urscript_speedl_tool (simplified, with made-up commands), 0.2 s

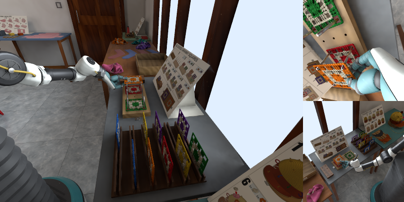R -141 357 746, 79 7 61, -4 100 -7, 1, tips 15 38 124, 23 55 125, 6 54 125, -10 43 56, -22 42 51. Base. Camera 445, 2 56 83, 100 -3 0

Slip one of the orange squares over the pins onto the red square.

speedl(in_tool([-0.002, 0.028, 0.002, -0.18, -0.01, 0.09]), a=5)
rq_move(255)
set_thumb([0.000, 0.000, 0.000])
set_index([0.000, 0.000, 0.000])
set_middle([0.000, 0.000, 0.000])
set_ring([0.000, 0.000, 0.000])
set_little([0.000, 0.000, 0.000])
set_base([0.000, 0.000, 0.00])
